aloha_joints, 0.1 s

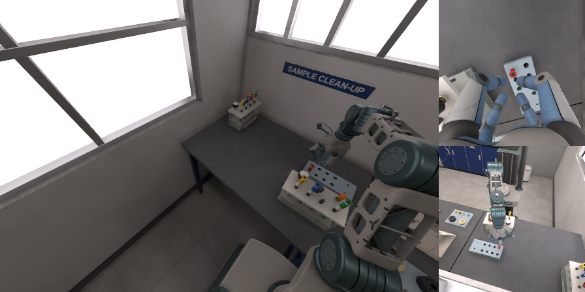R joints 6 -26 26 86 -1 66 86, 635 128 160, 3 2 -100, 41 -91 0, 32, tips 0 -25 157, 26 0 157, 0 26 157, -25 0 157. Torso joints 584. Base. Camera -2 215 733, 49 44 -76, 67 -74 0
[0.112, -0.448, 0.456, 1.500, -0.017, 1.151, 1.501, 0.20, 0.000, -0.025, 0.157, 0.026, 0.000, 0.157, 0.000, 0.026, 0.157, -0.025, 0.000, 0.157, 0.584, 0.000, 0.000, 0.000]

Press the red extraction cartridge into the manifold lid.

[0.093, -0.435, 0.552, 1.477, 0.001, 1.107, 1.483, 0.20, 0.000, -0.025, 0.157, 0.025, 0.000, 0.157, 0.000, 0.025, 0.157, -0.026, 0.000, 0.157, 0.584, 0.000, 0.000, 0.000]
